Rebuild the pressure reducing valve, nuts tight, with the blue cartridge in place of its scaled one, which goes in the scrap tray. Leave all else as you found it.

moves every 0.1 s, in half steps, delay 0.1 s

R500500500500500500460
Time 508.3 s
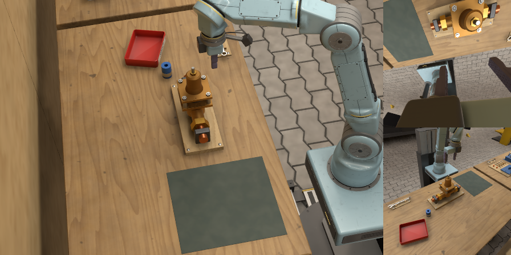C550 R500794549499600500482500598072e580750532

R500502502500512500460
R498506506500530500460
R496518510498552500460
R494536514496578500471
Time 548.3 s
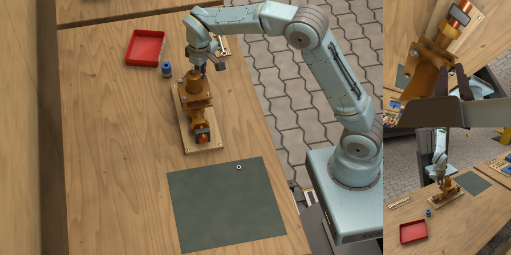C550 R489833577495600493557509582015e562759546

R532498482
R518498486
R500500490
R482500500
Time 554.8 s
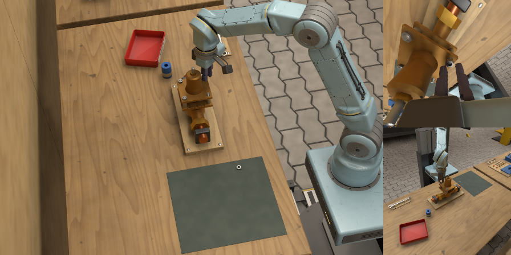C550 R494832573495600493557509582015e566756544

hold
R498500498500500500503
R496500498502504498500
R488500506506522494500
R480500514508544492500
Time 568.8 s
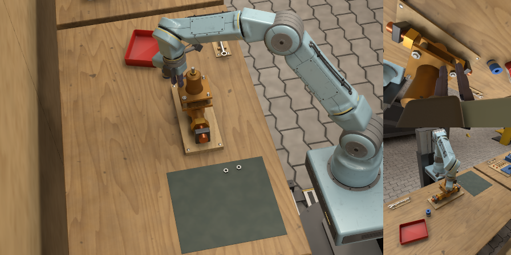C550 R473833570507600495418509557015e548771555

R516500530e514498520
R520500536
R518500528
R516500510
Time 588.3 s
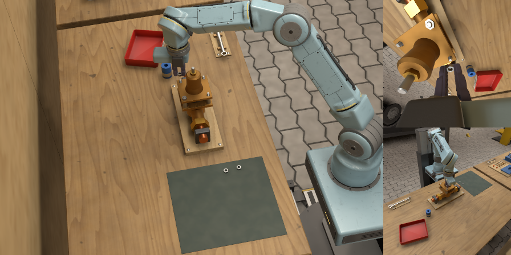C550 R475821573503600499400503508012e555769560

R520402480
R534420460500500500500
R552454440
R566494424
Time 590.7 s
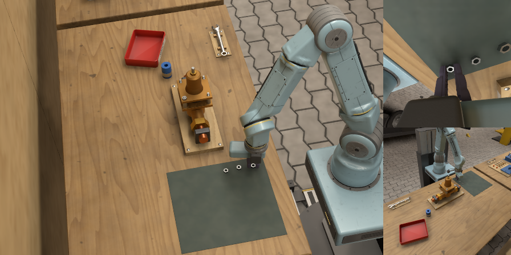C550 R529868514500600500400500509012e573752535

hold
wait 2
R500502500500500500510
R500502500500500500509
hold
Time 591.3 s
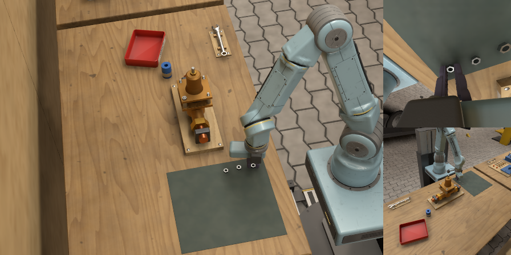C550 R529868514500600500400500509018e573752535

hold
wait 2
R502500500
R504494500
R502474502
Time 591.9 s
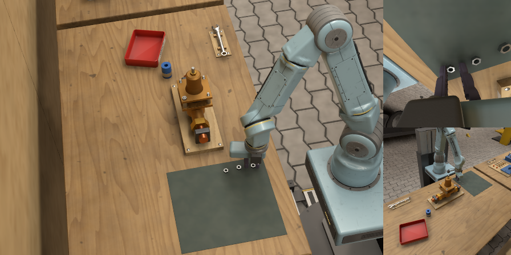C550 R529868514500600500400500508021e573752535

R494448506500496500497
R482420516500488498500
R466402528500480498500
R450400542500470498500
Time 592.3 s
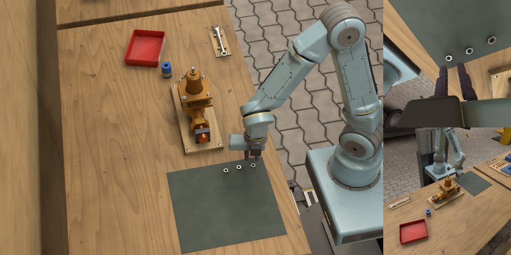C550 R527855516500600500400500502018e586748533

R438410554500460496500
R426420564500452494500
R418430570500450494500
R416438574502450496500
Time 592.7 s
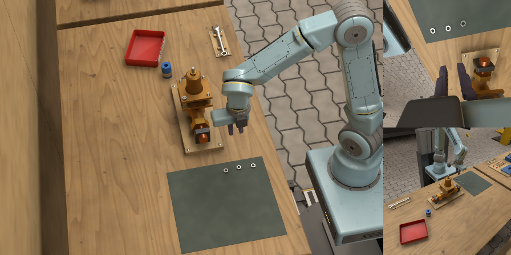C550 R512835528503600501404503471018e582750539

R416440574502448496500
R414442574502446496500
R412450576502446496500
R418478572504450496500
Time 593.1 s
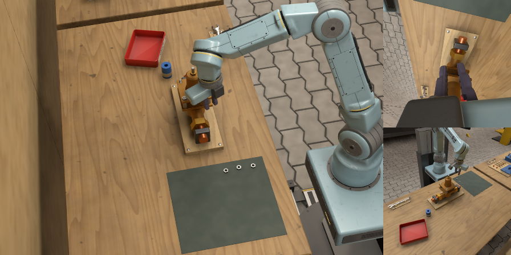C550 R494822544505600504423506437018e569757550

R430512562504458498500
R452542540502472500500
R478558520502486500500e474526528
R494544506
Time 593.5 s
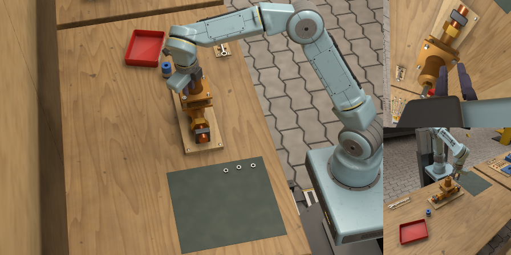C550 R481826555505600507442508419018e559765557

R498526502
R500510500
R500506500
R500504500
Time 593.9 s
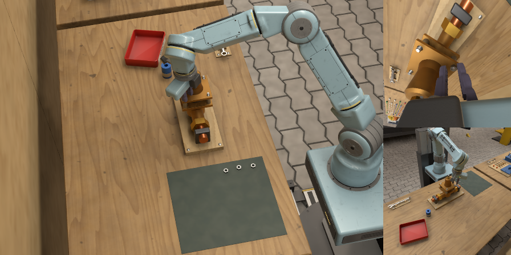C550 R481831555505600507443509418018e558765558

hold
hold
hold
hold
R492506504496536506500
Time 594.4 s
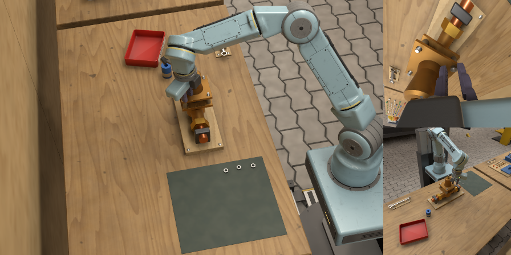C550 R481831555505600507443509418018e558766558

R486512506492572510500
R490510502496584508500
R498506496500584504500
R502502494500584504500
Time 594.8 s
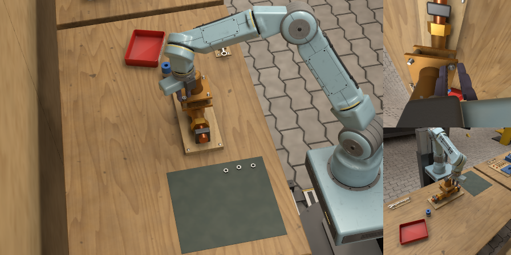C550 R479833556502600502407503464018e558765557

R502502494500586504500
R502502494500586502500
R498504494500580502490
R498502498500550502500e498500498
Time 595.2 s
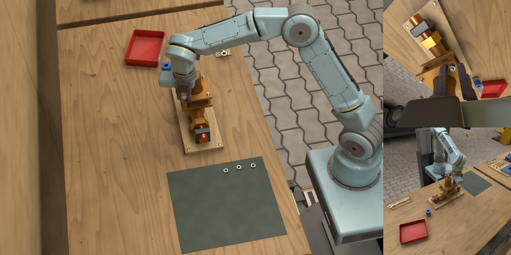C550 R479834555501600501404500527017e558764553

R498500500500508500500
R500500502500458498500
R500500504502416498500
R498500506500396496500
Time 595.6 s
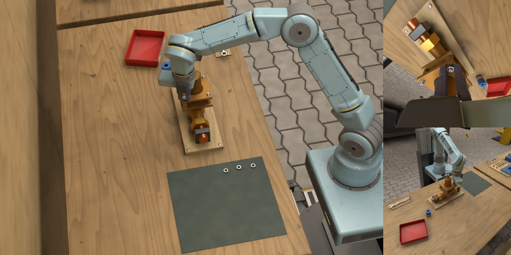C550 R479834555501600502400501503012e558765555

R498500504500394496490
R496500504498396496500
R496500504498396498500
R496500502498416498510
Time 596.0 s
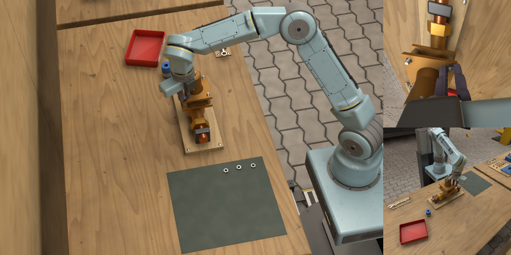C550 R478834556501600503429503429012e557767559

R500500502498458498506
R502500504500490498500
R504498506506500494493
R508498500508502494500
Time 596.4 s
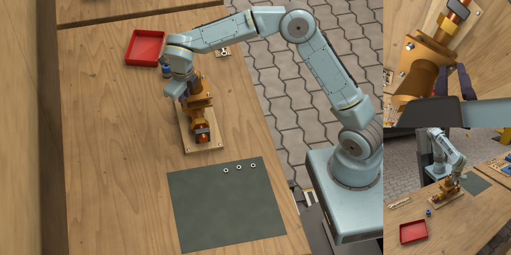C550 R478833557504600505444506418016e557767560

R518500490506502496500
R522498486
R510500486
R492500494
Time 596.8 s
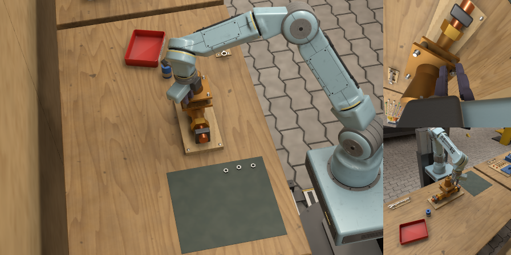C550 R481833555505600508443509418015e558766558

R478500504
R472500514
R464502520500498502500
R470502516
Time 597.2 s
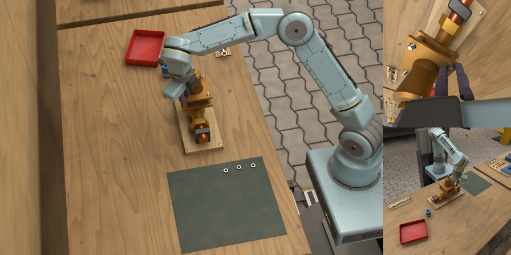C550 R476833557506600508443510418015e554769559

R488502512
R508500508e508498510
R522498494e520488506
R528498484
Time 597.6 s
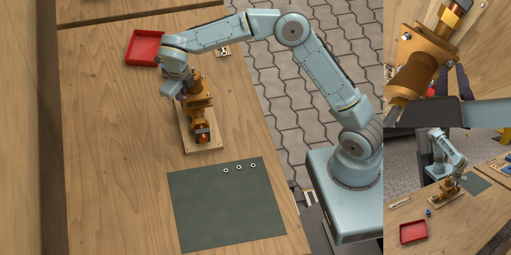C550 R477833558505600507443509418017e555769560

R532500478
R524500482
R508500488
R492500494
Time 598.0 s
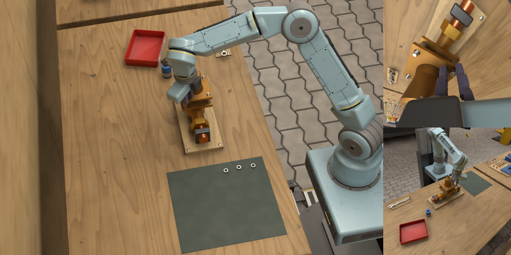C550 R481833554505600507443509418015e558766559

R478500504
R472500514
R464500520
R472500516
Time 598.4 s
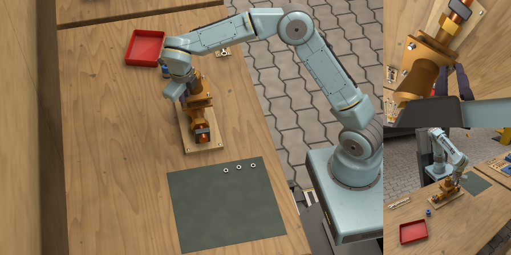C550 R477833557505600507443509418015e555768559

R488500512
R508500508
R522500496
R528500484
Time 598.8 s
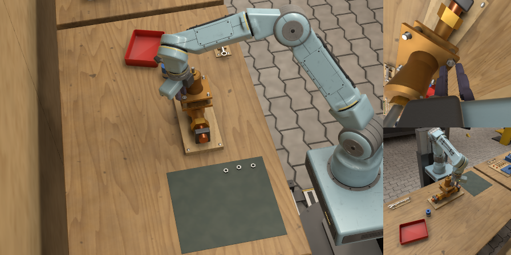C550 R476833559505600507444509418016e553769560

R532500478
R526498482
R510498488
R492500494
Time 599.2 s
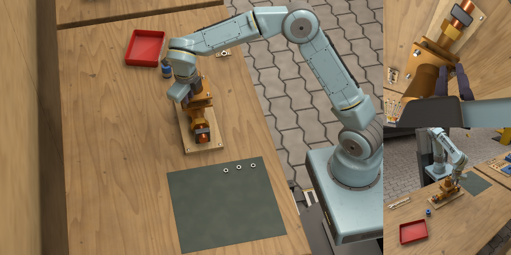C550 R481833555505600507443509418015e558765558

R478502504
R472500514
R464500520
R470502516
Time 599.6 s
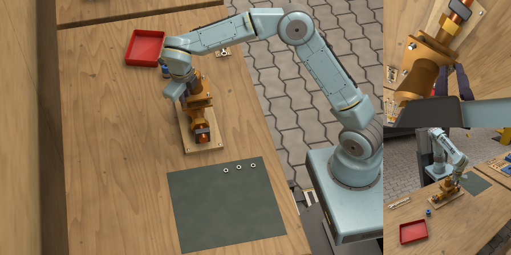C550 R477833557506600508443509418015e554769559

R488500512
R508500508
R522498496
R526500484
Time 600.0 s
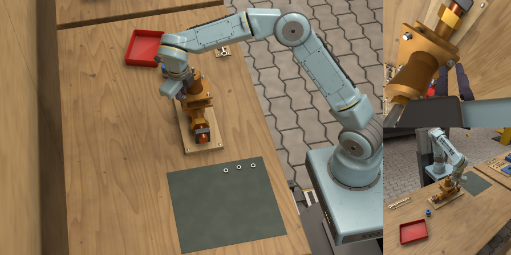C550 R477833558505600507444509418017e555768559

R532500478
R526498482
R508498492
R494500498
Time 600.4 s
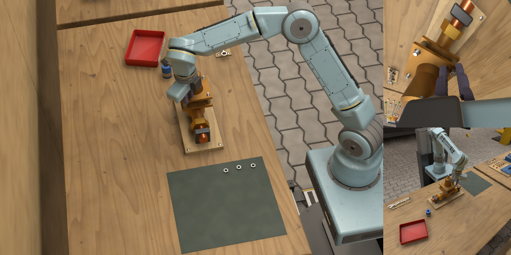C550 R481833555505600507443509418015e558765558

hold
hold
R500500498
R496500498
